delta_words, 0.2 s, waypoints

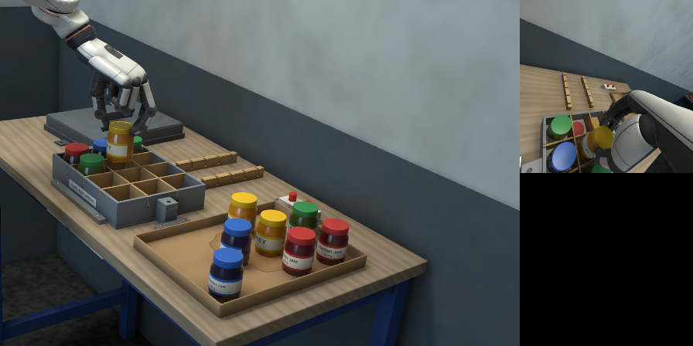R -242 538 1522, 3 100 0, 100 -3 -8, 44, tips 22 32 177, 34 97 178, 9 98 178, -14 61 80, -31 59 72. Base. Camera 690, 4 38 93, 99 -12 0

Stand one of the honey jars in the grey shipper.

R down 4 tipaway 0 close 15t502519496i498490498m500492497r500500500l501500500 B500500500
